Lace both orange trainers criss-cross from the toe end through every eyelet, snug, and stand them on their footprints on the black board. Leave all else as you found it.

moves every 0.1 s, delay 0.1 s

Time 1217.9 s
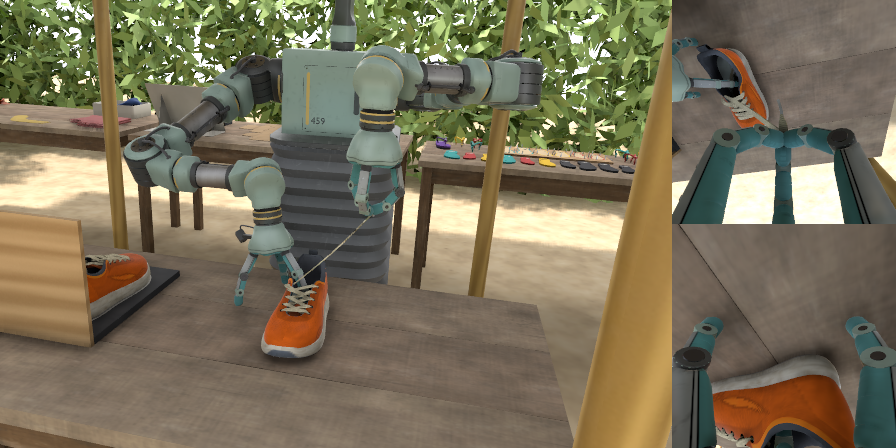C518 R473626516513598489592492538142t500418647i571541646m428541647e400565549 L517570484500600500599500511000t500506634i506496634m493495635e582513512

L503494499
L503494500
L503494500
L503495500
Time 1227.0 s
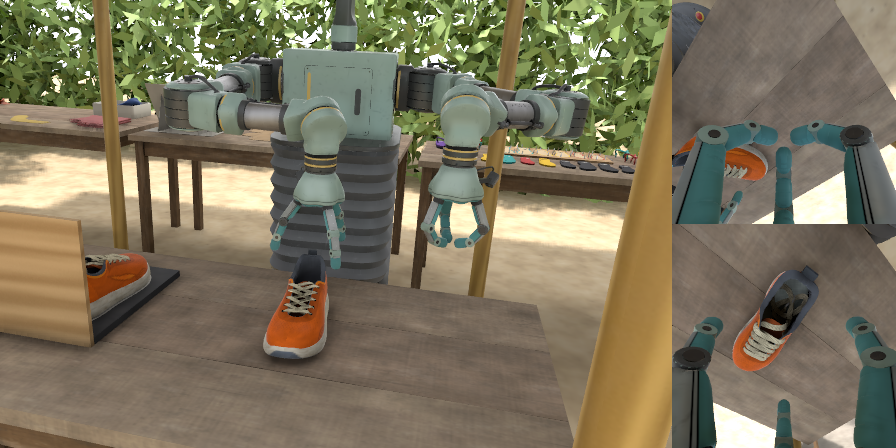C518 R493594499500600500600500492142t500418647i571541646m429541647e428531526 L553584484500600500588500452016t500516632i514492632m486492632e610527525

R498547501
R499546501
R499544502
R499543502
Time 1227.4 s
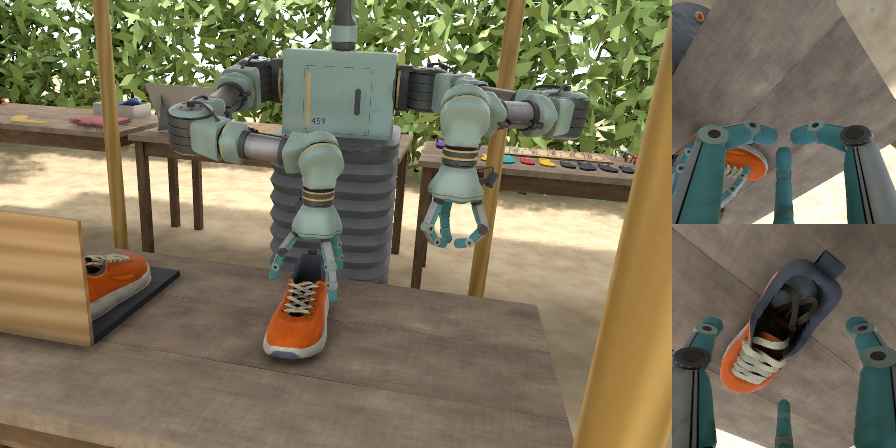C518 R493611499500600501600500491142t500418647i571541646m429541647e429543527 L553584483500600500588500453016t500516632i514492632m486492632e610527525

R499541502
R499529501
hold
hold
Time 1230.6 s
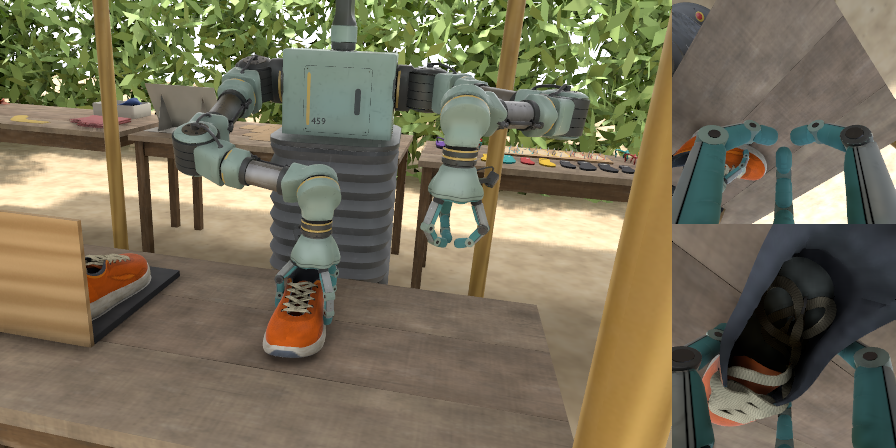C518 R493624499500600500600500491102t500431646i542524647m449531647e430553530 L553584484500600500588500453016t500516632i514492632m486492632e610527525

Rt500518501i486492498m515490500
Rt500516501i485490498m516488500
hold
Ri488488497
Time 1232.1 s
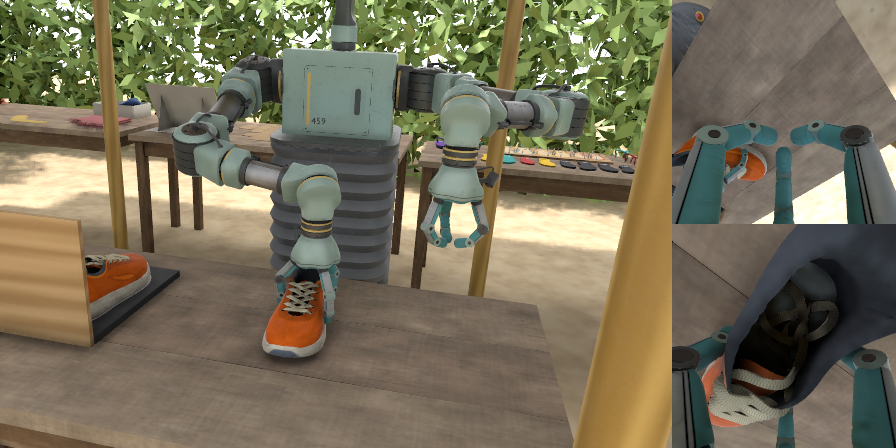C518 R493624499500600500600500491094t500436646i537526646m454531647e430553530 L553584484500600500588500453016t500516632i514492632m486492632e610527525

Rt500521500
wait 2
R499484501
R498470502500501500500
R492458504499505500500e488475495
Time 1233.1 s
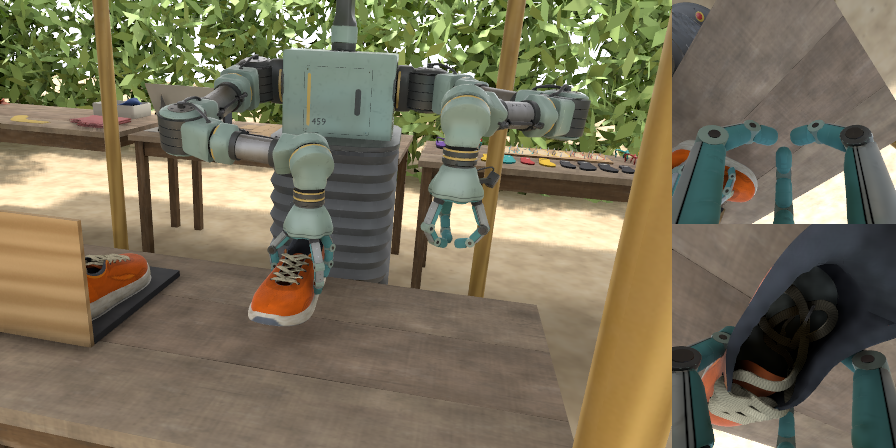C518 R487608501500600500598500478090t500437646i536527646m458530647e424544529 L553584484500600500588500453016t500516632i514492632m486492632e610527525

R484487508500510500500
R495495503
hold
hold
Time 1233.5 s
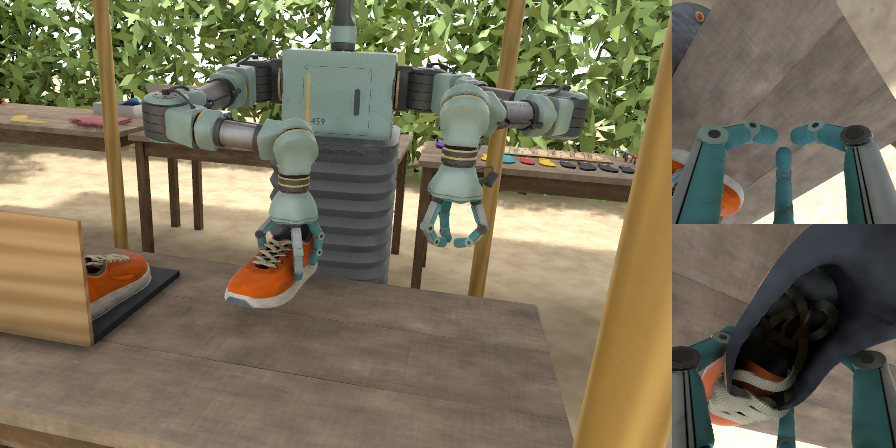C518 R481604504501600500594499466090t500437646i536527646m458530647e416538530 L553584484500600500588500453016t500516632i514492632m486492632e610527525

hold
R485487507500509501500
R469476513500519501500
R456469517500527500500
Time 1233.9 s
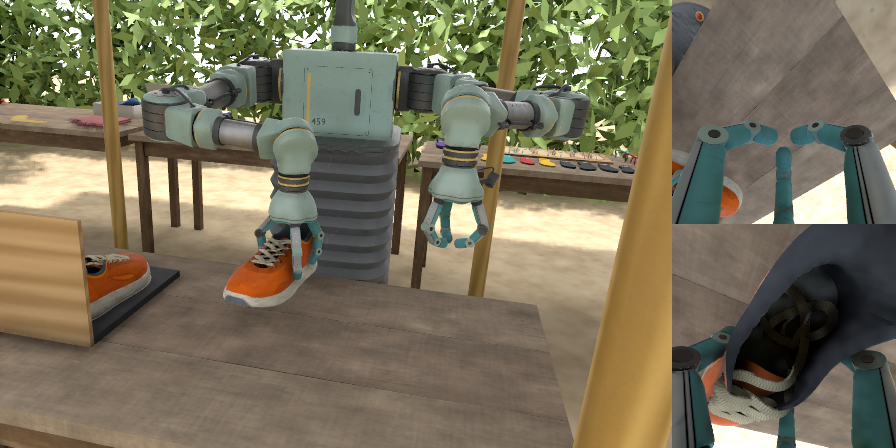C518 R480603505500600500593500462090t500437646i536527646m458530647e416537530 L553584483500600500588500453016t500516632i514492632m486492632e610527525

R451470519500531500500
R449475518500533500500
R446480516500536500500e455480527
R445483515500537500500e456485531
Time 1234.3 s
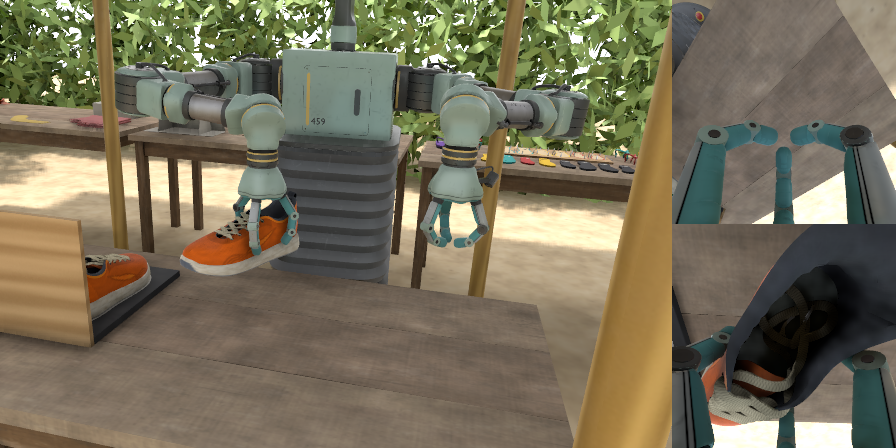C518 R463593511500600500573500432090t500437646i536527646m458530647e401527537 L553584484500600500588500452016t500516632i514492632m486492632e610527525

R444484514501538500500
R445484514501538501500
R445484515501538501500
R445485514500538501500
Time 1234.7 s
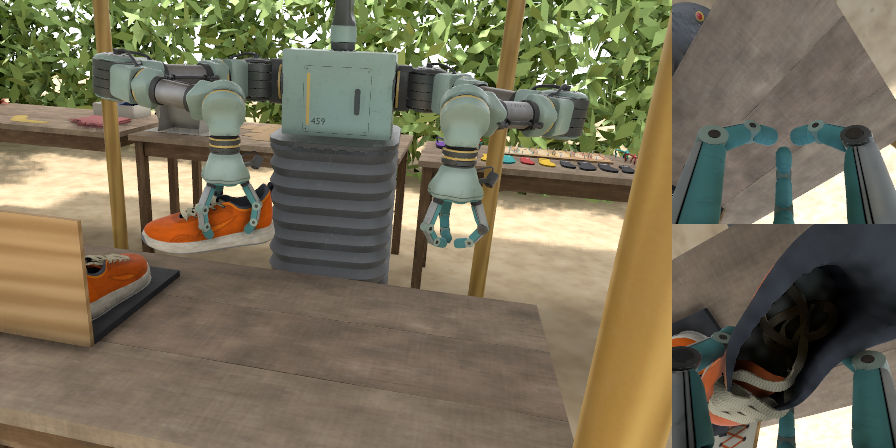C518 R445589515500600500536500407090t500437646i536527646m458530647e386521549 L553584484500600500588500453016t500516632i514492632m486492632e610527525

R444487514500538500500
R444490512500538500500
R443493511500537500500
R443496510500537501500
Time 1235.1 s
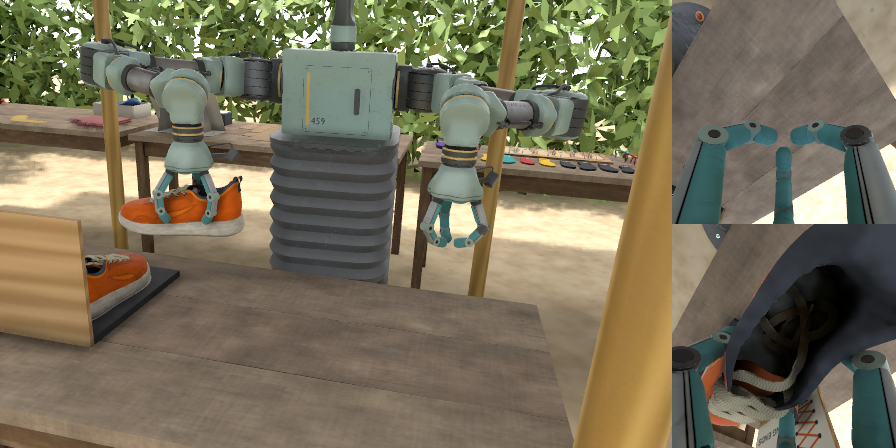C518 R426585520500600500492500400090t500437646i535527646m458530647e374517564 L553584484500600500588500453016t500516632i514492632m486492632e610527525

R443497510500536501500
R443497510500537501500
R443497510500537500500
R443497510500537500500
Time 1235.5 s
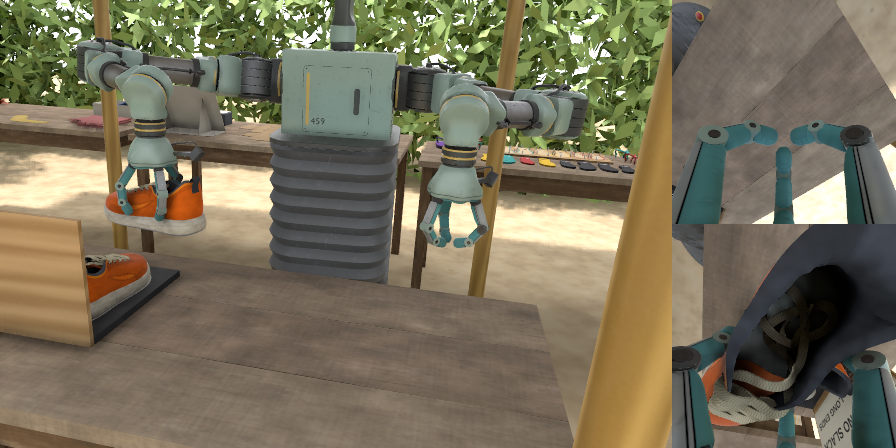C518 R406584523500600500451500413090t500437646i535527646m458530647e366516579 L553584484500600500588500453016t500516632i514492632m486492632e610527525

R443498509501536500500
R443501506501535501500
R443504503500533501500
R443507501500532501500
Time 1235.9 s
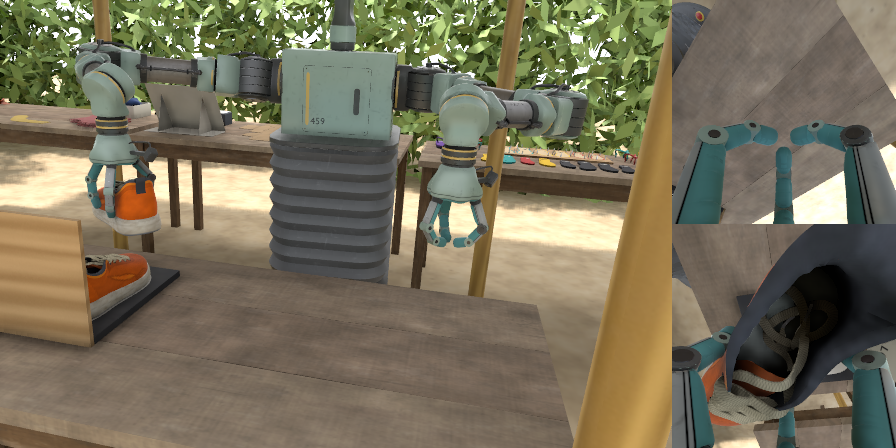C518 R387585526500600500419500441090t500437646i535527646m458530647e361518591 L553584484500600500588500453016t500516632i514492632m486492632e610527525

R444508500500531500500
R444508499500531500500
R444509498500530501500
R446512498500529501500
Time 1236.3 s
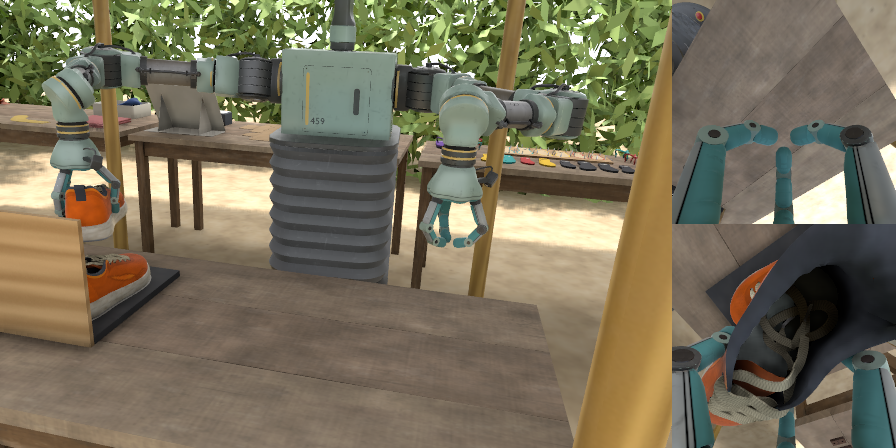C518 R367588526501600500403501474090t500437646i535527646m458530647e360520596 L553584484500600500588500453016t500516632i514492632m486492632e610528525

R450517497500528501500
R457526494500524501500
R464535490500519501500
R472541487499514501500
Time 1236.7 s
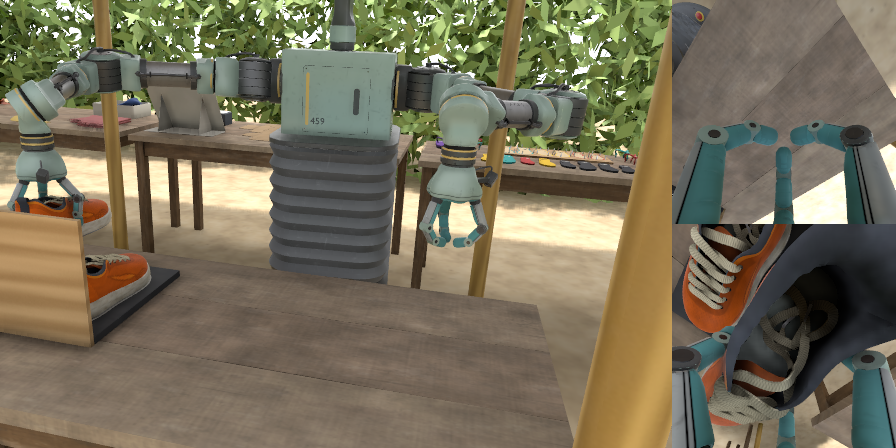C518 R350596525500600501400500506090t500437646i535527646m458530647e360522595 L553584484500600499588500453016t500516632i514492632m486492632e610527525

R478543486499510500500
R486541485499506500500
R492535486
R498522490
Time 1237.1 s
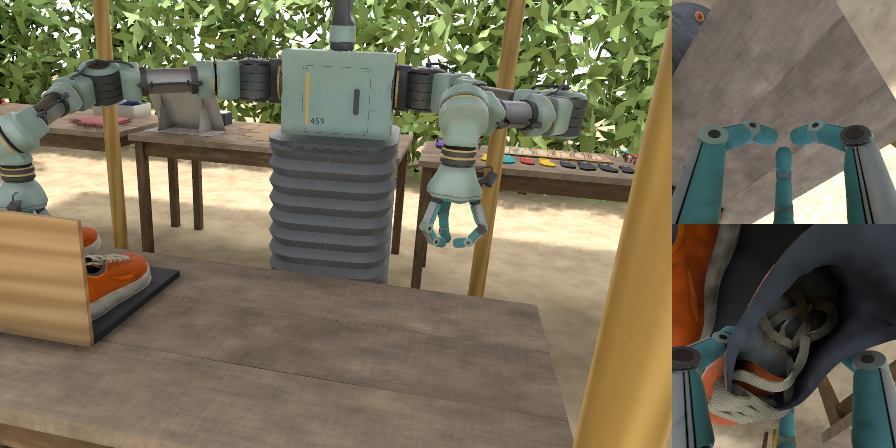C518 R342611520500600500402500517090t500437646i535527646m458530647e363528586 L553584484500600500588500453016t500516632i514492632m486492632e610527525

hold
hold
hold
hold
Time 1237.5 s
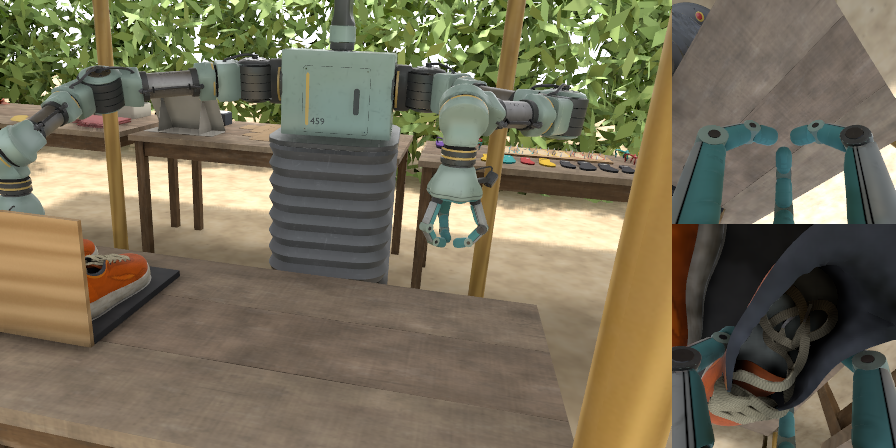C518 R342615518500600500402500517090t500437646i535527646m458530647e365531581 L553584484500600500588500452016t500516632i514492632m486492632e610527525

R501498501
hold
R502499500
R502500498
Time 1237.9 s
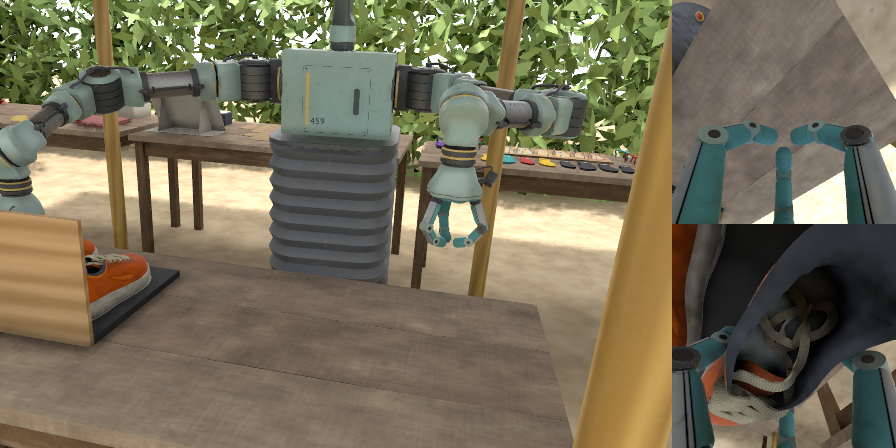C518 R342616518500600500402500517090t500437646i535527646m458530647e365531581 L553584484500600500588500453016t500516632i514492632m486492632e610527525

R502501497
R502502496
R502502496500499500500
R502502497
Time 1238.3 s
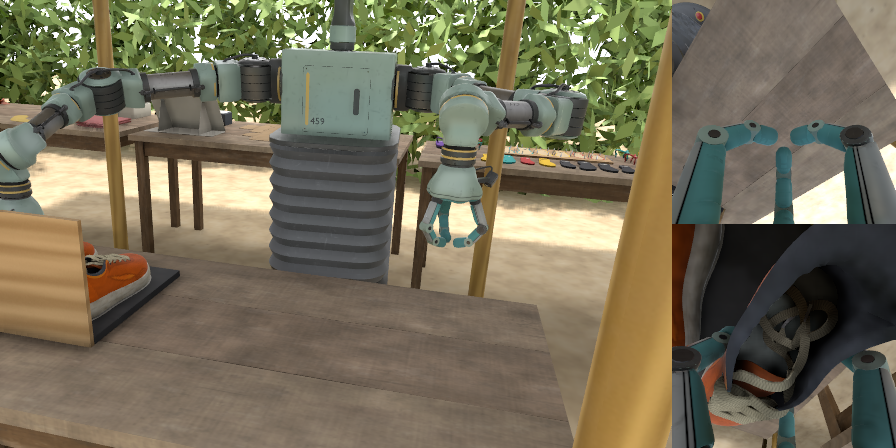C518 R342617517500600500402500517090t500437646i535527646m458530647e365532579 L553584484500600500588500453016t500516632i514492632m486492632e610527525

R502503499
R502503500
R502503501
R501503501
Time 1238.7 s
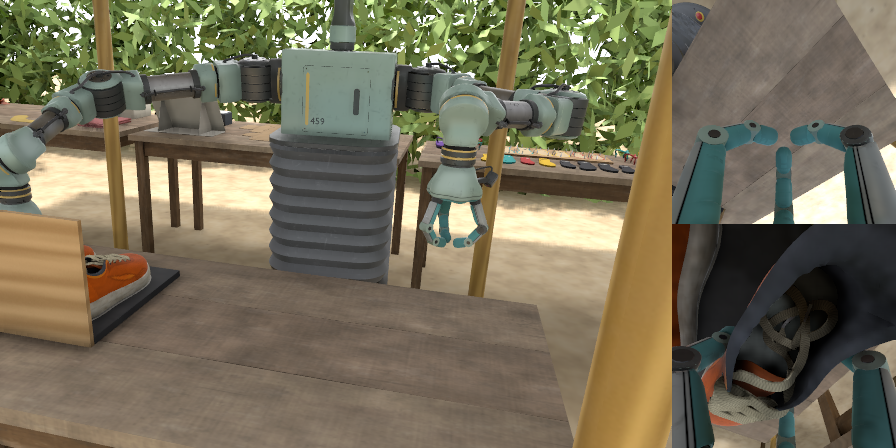C518 R342619516500600500401500516090t500437646i535527646m458530647e366533578 L553584484500600500588500453016t500516632i514492632m486492632e610527525

R501504501
hold
R501497501
R501497502
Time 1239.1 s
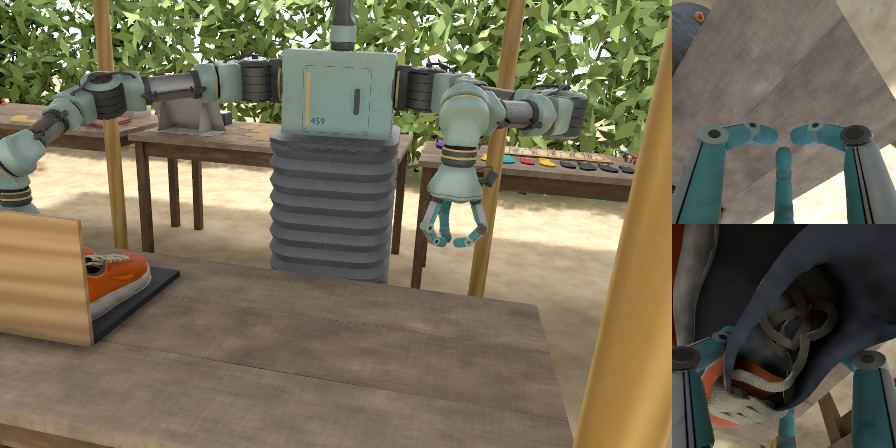C518 R342620516500600500401500517090t500437646i535527646m458530646e366534577 L553584484500600499588500453016t500516632i514492632m486492632e610527525

hold
hold
R501497502
hold
hold
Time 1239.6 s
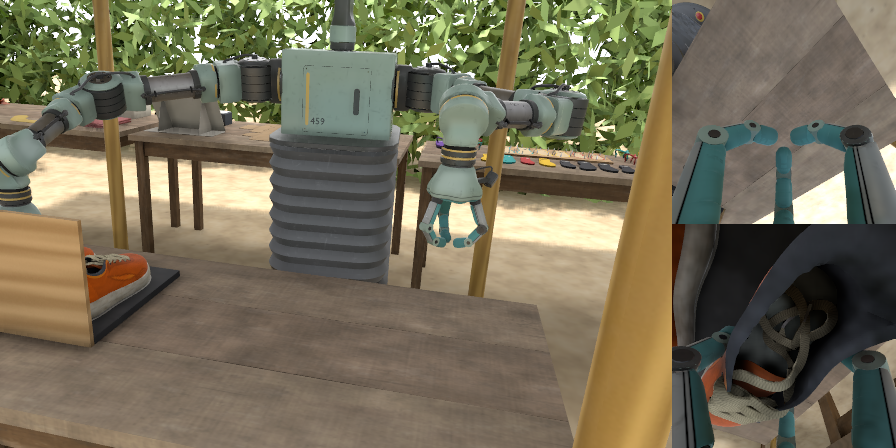C518 R342620516500600500401500517090t500437646i535527646m458530647e366534577 L553584484500600500588500453016t500516632i514492632m486492632e610527525

R501498501i483486495m515487498
Rt500515501i490490498m509491500
Rt500502503i509498503m494499502
Rt500492501i525507501m482507500
Ri528509499m480508499
